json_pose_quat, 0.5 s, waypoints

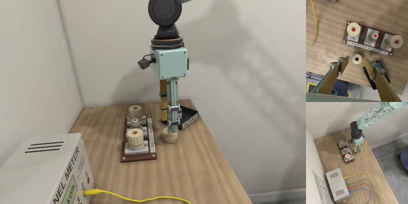R 909 -196 82, 0 0 -100, 13 -99 0, 70. Camera 985 364 421, -4 -90 -43, -100 8 -6
{"arm": {"position": [0.909, -0.196, 0.082], "rotation": [0.001, -0.998, -0.065, 0.000], "gripper": 0.070}}

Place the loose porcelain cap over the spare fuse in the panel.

{"arm": {"position": [0.908, -0.196, 0.034], "rotation": [0.001, -0.987, -0.163, 0.001], "gripper": 0.064}}
